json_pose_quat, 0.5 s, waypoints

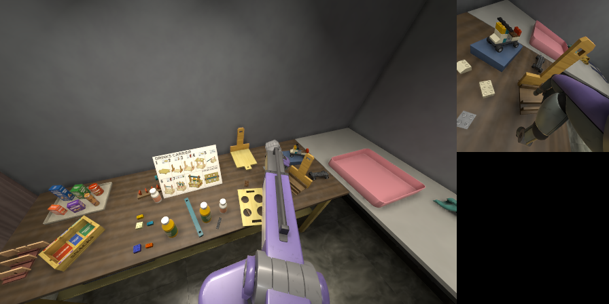R 586 -407 121, 7 5 -100, -31 -95 -7, 47, tips 15 2 122, 15 92 122, 6 36 87, -8 31 79, -18 32 71. Base. Camera 35 144 897, 70 -23 -67, -31 -95 0
{"arm": {"position": [0.586, -0.407, 0.121], "rotation": [0.032, -0.986, 0.160, -0.032], "gripper": 0.047, "thumb": [0.015, 0.002, 0.122], "index": [0.015, 0.092, 0.122], "middle": [0.006, 0.036, 0.087], "ring": [-0.008, 0.031, 0.079], "little": [-0.018, 0.032, 0.071]}, "base": [0.000, 0.000, 0.000]}

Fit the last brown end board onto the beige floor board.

{"arm": {"position": [0.551, -0.460, 0.131], "rotation": [-0.093, -0.900, 0.393, -0.162], "index": [0.016, 0.093, 0.122], "ring": [-0.008, 0.032, 0.077], "little": [-0.017, 0.032, 0.071]}}
